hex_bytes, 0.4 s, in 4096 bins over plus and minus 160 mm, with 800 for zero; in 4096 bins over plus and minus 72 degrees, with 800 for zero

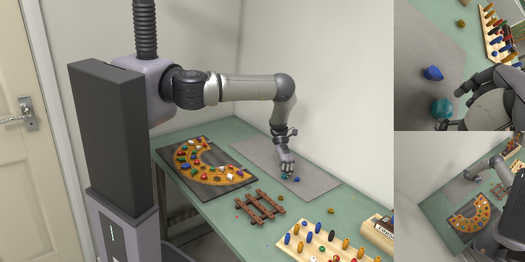R 364 731 983, 0 100 0, 21 0 -98, 22, tips 12 15 104, 12 64 105, 5 36 62, -8 33 55. Base. Camera 1527, 1 49 87, 100 -1 0

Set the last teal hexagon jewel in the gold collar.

8037FC86E7F980A7F5D9080085980080179B801800800800800800800800800800
